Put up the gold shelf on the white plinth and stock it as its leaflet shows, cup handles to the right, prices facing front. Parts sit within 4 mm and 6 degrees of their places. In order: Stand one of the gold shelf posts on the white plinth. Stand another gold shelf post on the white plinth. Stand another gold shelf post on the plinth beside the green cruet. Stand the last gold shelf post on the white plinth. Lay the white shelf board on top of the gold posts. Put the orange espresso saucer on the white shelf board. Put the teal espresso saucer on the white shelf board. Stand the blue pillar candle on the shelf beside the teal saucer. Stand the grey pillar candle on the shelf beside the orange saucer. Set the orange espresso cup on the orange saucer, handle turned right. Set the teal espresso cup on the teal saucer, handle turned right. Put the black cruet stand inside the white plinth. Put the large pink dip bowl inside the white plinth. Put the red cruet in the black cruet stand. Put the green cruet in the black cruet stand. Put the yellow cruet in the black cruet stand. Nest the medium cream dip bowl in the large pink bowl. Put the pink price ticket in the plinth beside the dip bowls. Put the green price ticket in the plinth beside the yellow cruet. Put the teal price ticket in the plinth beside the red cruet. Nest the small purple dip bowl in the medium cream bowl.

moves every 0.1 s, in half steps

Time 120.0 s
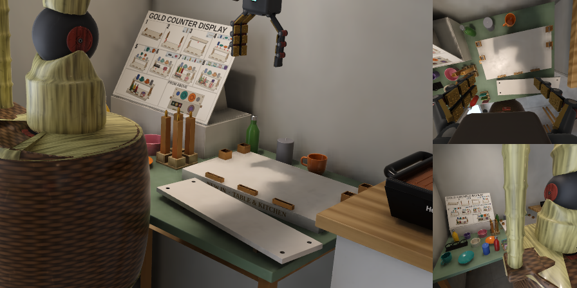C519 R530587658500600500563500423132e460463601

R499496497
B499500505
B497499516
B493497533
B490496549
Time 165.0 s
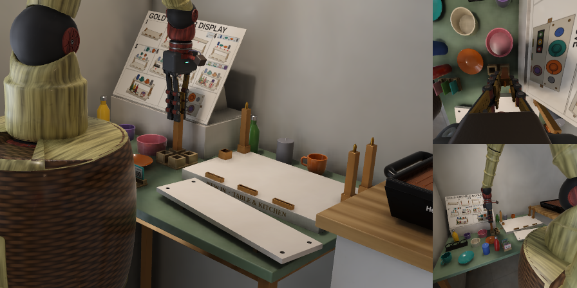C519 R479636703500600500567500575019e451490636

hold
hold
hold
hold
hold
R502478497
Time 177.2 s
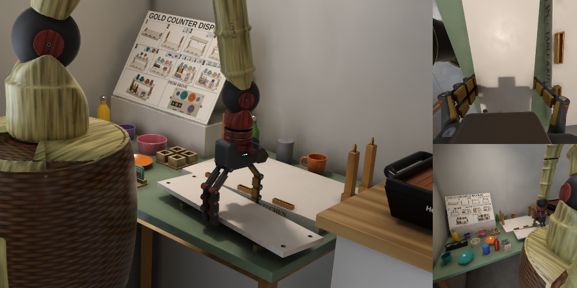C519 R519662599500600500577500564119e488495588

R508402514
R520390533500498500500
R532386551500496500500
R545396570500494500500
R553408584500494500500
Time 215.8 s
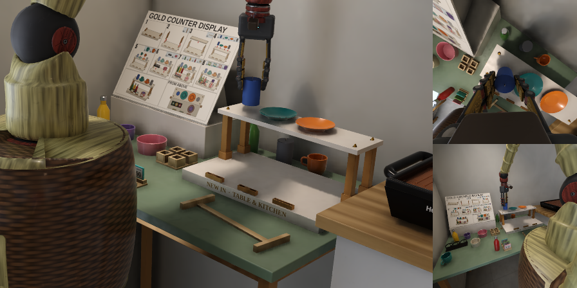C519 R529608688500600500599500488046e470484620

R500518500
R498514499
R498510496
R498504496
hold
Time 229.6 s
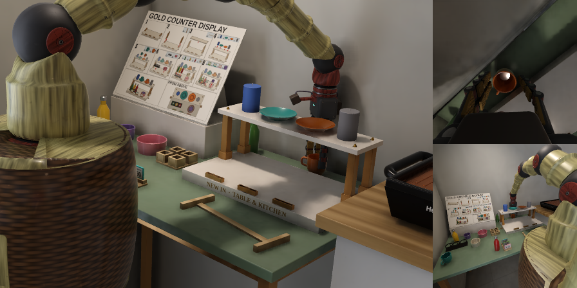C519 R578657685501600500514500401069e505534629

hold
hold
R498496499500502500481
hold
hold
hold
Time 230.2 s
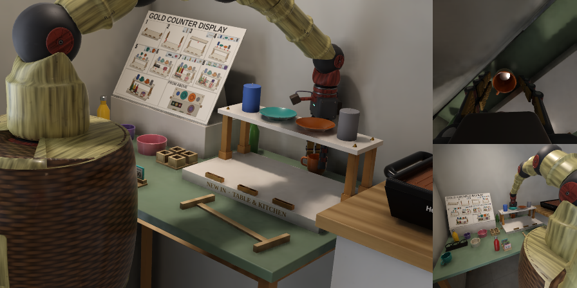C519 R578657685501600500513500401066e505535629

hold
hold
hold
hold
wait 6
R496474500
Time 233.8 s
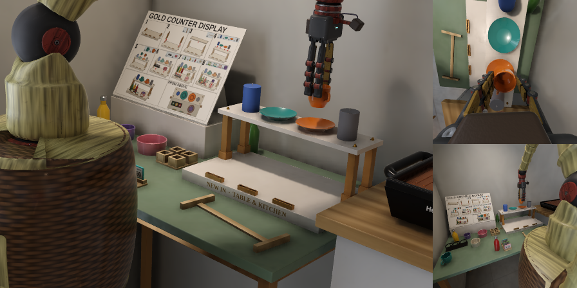C519 R570600657500600500555500583053e488487606

R490498473500436500500
R492508479500448500500
R493516489500470500500
R496518495498486499500
R497512498
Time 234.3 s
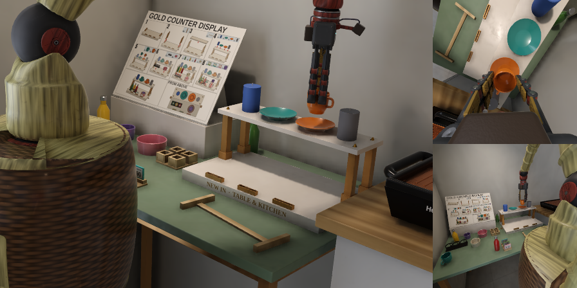C519 R569604652500600500520500598053e488486604

hold
hold
hold
hold
R497510501
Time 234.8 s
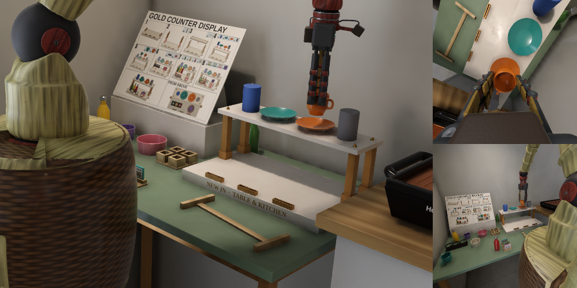C519 R568604652500600499520501598053e488487604

R497522501500502500500
R497530501
R500524500
R497524498
R497520498
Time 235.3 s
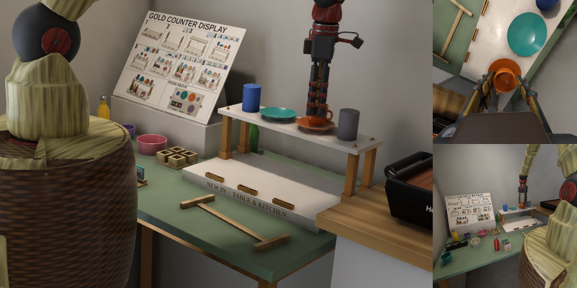C519 R569612653500600499521501598053e490490606

R496512500
R496502500
hold
R497498498
R497498498500500500517
hold
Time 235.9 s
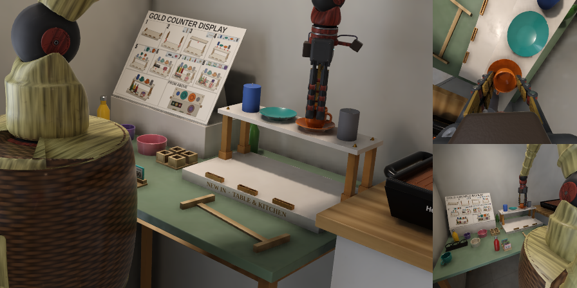C519 R568613653500600500521500598053e490491606

hold
hold
hold
hold
hold
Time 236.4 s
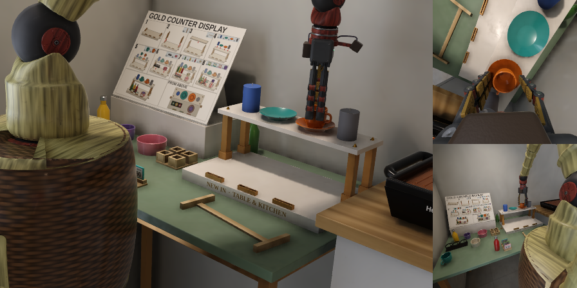C519 R568614653500600499521501598070e490491606

R498496499
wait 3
R496474500
R496454500
R487446502500504500500
R471458502500508500500
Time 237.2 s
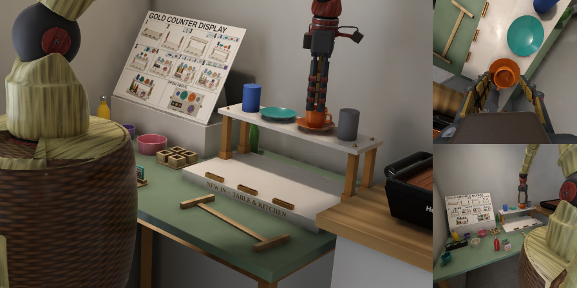C519 R568608653500600500521500598070e488488605

R445476507500514500500
R421490512500522500500
R393504516500528500500
R377510520500534500500
R366516523500538500500
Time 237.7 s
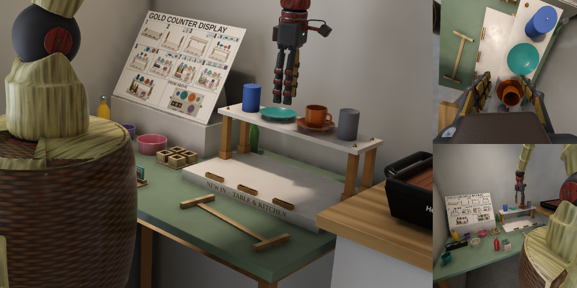C519 R550605656501600500538500592070e475479604

R365518525502538501500
R364518527502538501500
R365518528501538503500
R366518530499538502500
R367518533499538502500
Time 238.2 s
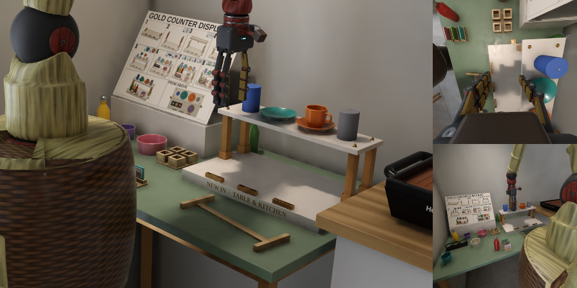C519 R512611663501600500570499572070e458473605

R368518536502538501500
R368518539501538503500
R370518540501538503500
R371518542501540503500
R371520545502540501500
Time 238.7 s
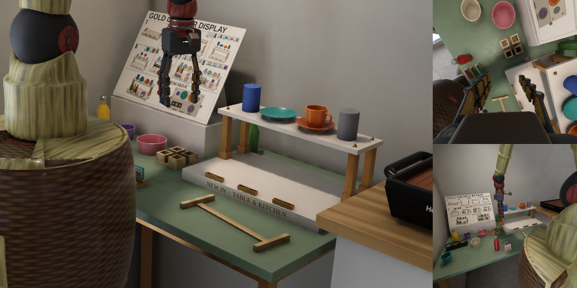C519 R478617673501600500590499543070e444471609

R373518546502538501500
R374518549502538501500
R374518549502538504500
R375518554502538504500
R377518555502538504500
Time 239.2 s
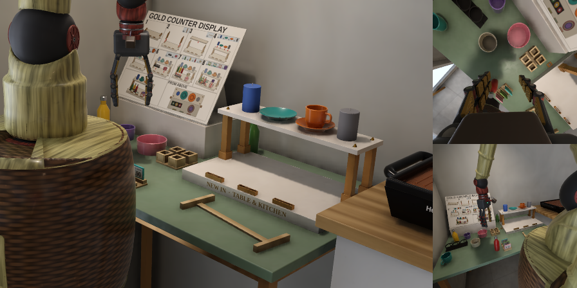C519 R446622685502600500599498510070e432474618

R378518558501538503500
R378518561501538503500
R379518564502538501500
R381518565503538502500
R380518566502538504500
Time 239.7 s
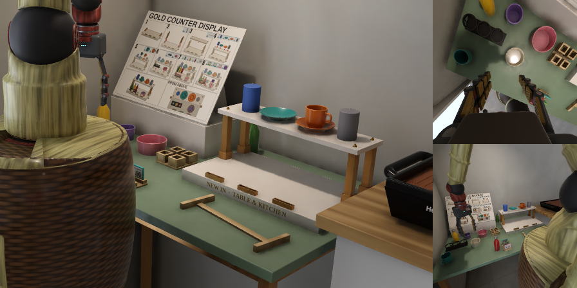C519 R414628701502600500597498476070e417481630

R383518568502538504500
R388522569501538503500
R394526565502534501500
R415534554502528501500
R438542538503520502500
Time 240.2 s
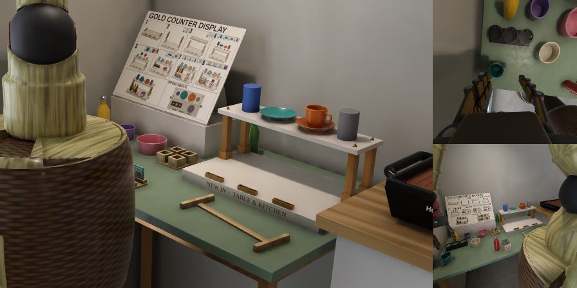C519 R386635717502600499585498447070e403493642

R467542520502512504500
R488532509
R499518502
R502504501502500501500
hold
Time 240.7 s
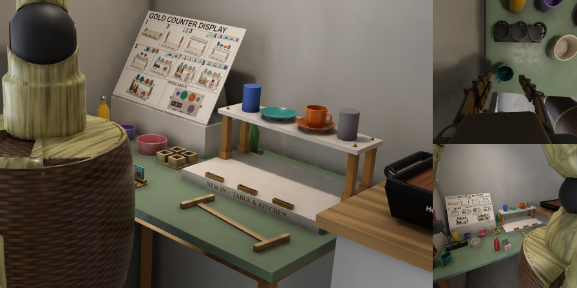C519 R382642720501600500582499443070e400499647

hold
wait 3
R504496498
hold
hold
R502498497
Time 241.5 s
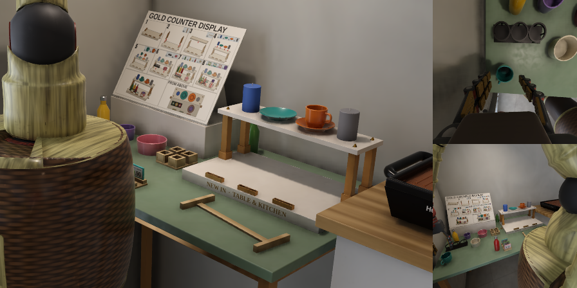C519 R382643720501600500582500443070e401499647

hold
R502506497
R501524498
R502542497500502500500
R501550498
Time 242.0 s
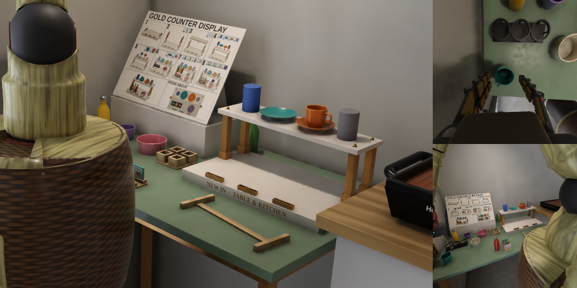C519 R382649720501600500582499442070e400503649

R502548497
R500540496
R500528496502500501500
hold
hold
